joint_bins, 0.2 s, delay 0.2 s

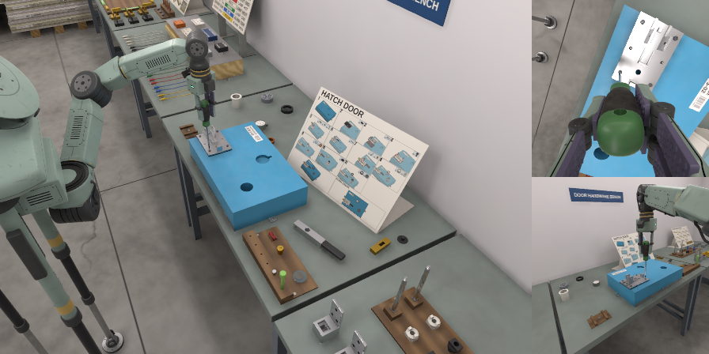R joints -69 121 76 81 61 106 -134, 697 182 270, 0 0 -100, 92 40 0, 30. Torso joints 608. Base. Camera 349 -979 1042, 33 67 -67, 89 -45 0

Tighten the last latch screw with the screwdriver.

130 119 119 129 137 136 203 2 128 128 128 128
